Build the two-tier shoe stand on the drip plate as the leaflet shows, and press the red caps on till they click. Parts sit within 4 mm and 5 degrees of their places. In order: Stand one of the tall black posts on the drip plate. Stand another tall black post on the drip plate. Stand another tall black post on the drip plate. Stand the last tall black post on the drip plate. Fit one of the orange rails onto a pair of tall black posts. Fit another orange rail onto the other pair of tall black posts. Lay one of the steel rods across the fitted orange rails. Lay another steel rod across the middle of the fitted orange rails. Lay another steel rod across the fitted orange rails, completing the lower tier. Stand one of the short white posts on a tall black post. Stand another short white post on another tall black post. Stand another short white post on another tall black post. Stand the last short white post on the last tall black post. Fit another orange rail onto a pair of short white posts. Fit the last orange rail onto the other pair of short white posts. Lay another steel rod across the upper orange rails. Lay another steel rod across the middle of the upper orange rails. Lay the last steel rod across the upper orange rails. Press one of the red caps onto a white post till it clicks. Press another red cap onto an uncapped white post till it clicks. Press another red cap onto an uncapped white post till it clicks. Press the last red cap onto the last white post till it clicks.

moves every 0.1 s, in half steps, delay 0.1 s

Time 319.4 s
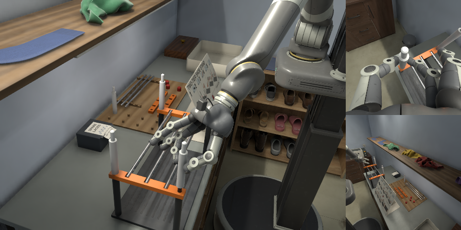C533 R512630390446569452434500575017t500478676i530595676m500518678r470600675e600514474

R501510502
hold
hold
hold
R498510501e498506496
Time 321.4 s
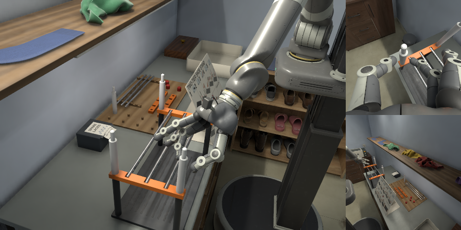C533 R517627396446569452434500575036t500469676i530611668m500529678r470611668e603509479

R513458555503504497500r500512490
R494460570503508497500i500508494r500510492
R478466584505512496500i500505496r500507494
R463474590507512495500
R455480592507514495500i500501499
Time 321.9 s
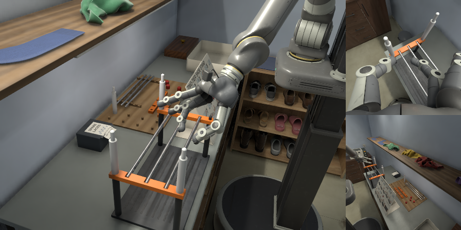C533 R514617416444572459440499580038t500468676i530624658m500530678r470624658e609500490

R448486595507516495500r500502498
R446488591507516495500
R445490590507516495500
R446492591507516495500
R446494591505516498500
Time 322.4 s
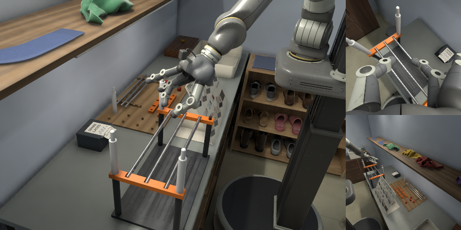C533 R500614441443577471452497588038t500468676i530624657m500530678r470623659e607497495

R444496592505518498500
R446498591505518498500e478502510
R449502592504518498500e475502513
R452508595502518499500e475506513
R458514597502518499500e473508514
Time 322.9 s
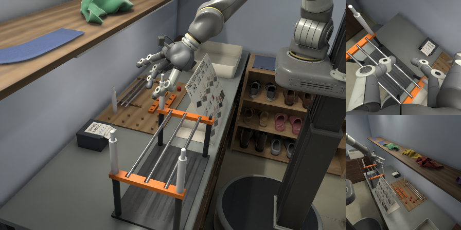C533 R485614467441579484467495594038t500468676i530624657m500530678r470623659e601498499

R463518595501520502500e472508517
R466522596499520503500
R469528599499520503500
R472530600499520503500
R473534597499520503500
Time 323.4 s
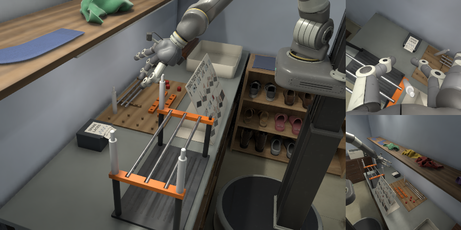C533 R476621495437578495486495599038t500468676i530624657m500530678r470623659e592500506

R474538595497520503500
R475544592498522505500
R477548591499522507500
R478556584500520509500
R477564582500520511500
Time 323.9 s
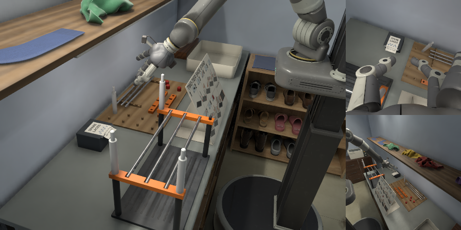C533 R469634520433574506505497600038t500468676i530624657m500530678r470623659e579507515

R476568578500520511500
R474570575501518513500
R473572573501518513500
R472574571499516513500
R465574565499514513500
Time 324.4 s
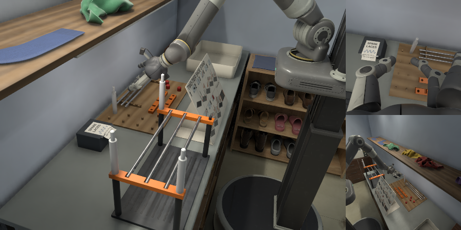C533 R461653541428567518523498597038t500468676i530624657m500530678r470623659e562522523

R461574561500514511500e446580515
R460566548501510508500e454576509
R461554535501506506500e464566512
R467538523
R473526514
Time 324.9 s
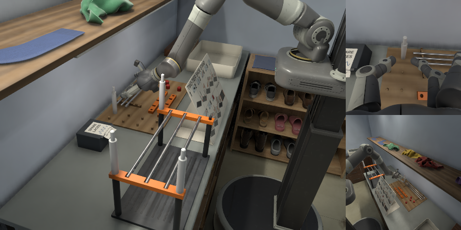C533 R451670553426562524531500595038t500468676i530624657m500530678r470623659e551541528

R481514506501500502500
R490506502
R496502502
hold
hold
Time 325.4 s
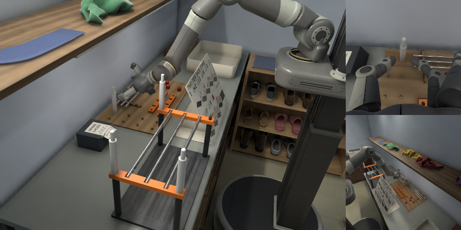C533 R448672555425562525531500595038t500468676i530624657m500530678r470623659e549544528

hold
R485514505
R467528510
R460534513
R464530512
R470524511
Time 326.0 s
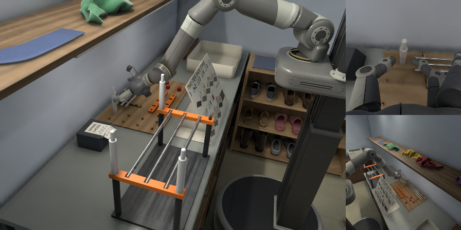C533 R441678557425562525531500595038t500468676i530624657m500530678r470623659e546554530

R475520509
R486512504
R496504502
hold
hold
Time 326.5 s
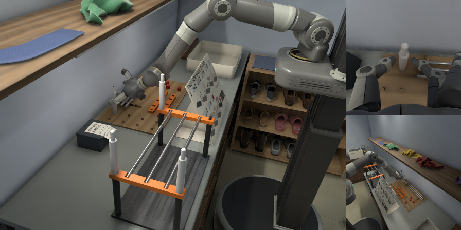C533 R437681558425562525531500595038t500468676i530624657m500530678r470623659e545558530

Rt500504500m500495500r500502498
Rt500512500m500487500
Rt500512500
Rt500505500m500497499
Rt500504499i500498502m500494498r500501499
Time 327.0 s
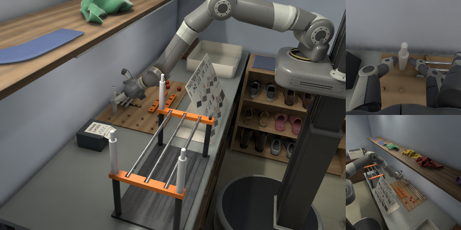C533 R437681558425562524531500595019t500477676i530624657m500520679r470622659e545558530

Rt500505498i500493506m500490496r500498502
R500496500t500507498m500487496r500494505
R500488500t500507497i500492506m500489496r500492507
R500478500500502500500t500508497i500492506r500491506
R500468500i500492506r500493505
